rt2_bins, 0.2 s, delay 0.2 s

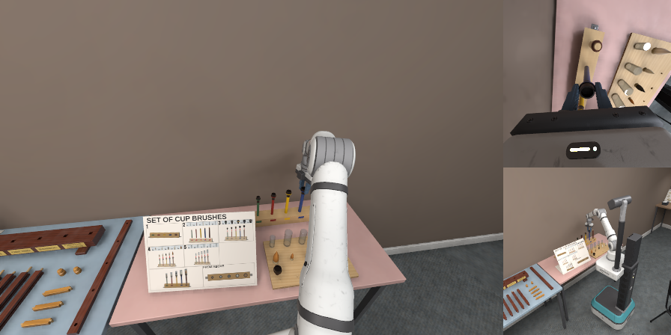R 654 -273 207, -1 0 -100, -98 -22 1, 30. Base. Camera 8 132 819, 81 -18 -56, -22 -98 0

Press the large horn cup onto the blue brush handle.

0 128 128 131 128 128 128 255 128 128 128
